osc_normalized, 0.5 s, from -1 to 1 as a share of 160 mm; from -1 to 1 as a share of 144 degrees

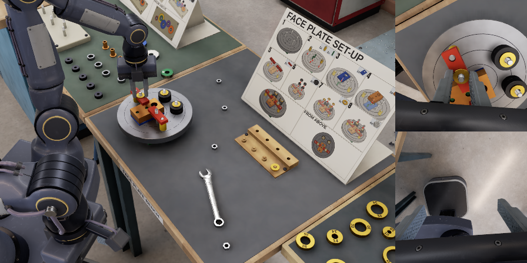R 398 -199 310, 0 0 -100, 0 -100 0, 110. L 168 460 111, 0 0 -100, 90 44 0, 24. Base. Camera 728 -518 1046, -25 66 -70, 94 35 -1

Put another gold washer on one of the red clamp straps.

[0.000, 0.000, 0.000, 0.000, 0.000, 0.000, -1.00, 0.000, 0.000, 0.000, 0.001, -0.001, 0.000, 0.29, 0.000, 0.000, 0.000]
